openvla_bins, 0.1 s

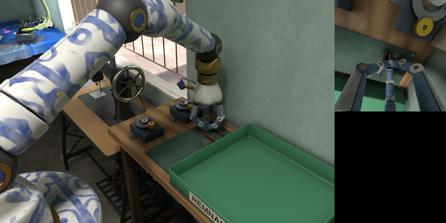R 122 40 976, 5 85 52, 90 -27 35, 12, tips 0 -14 145, 12 7 146, -13 7 145. Base. Camera 588, -5 -85 -53

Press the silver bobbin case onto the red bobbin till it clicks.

127 122 124 128 128 128 0 128 128 128 128 128 128 127 129 128 128 128 128
